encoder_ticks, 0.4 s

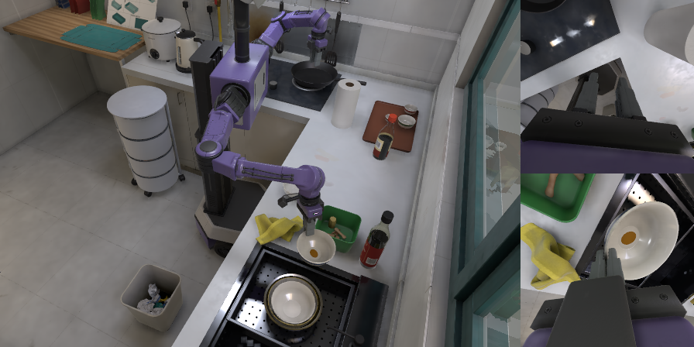R joints 130 91 53 91 46 102 116, 460 -607 938, 13 -20 -97, 52 -82 24, 6. L joints 152 85 60 132 -10 -141 -30, 330 311 1080, 0 0 -100, 71 -70 1, 30. Torso joints 710. Base. Camera 461 -1331 1899, -17 69 -70, 97 25 2
3526,3079,2648,3080,2569,3214,3370,6,3775,3013,2728,3545,1934,446,1701,30,710,0,0,2048

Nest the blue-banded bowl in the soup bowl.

3425,2991,2579,2813,2736,3032,3477,0,3775,3014,2728,3545,1934,445,1702,30,710,0,0,2048
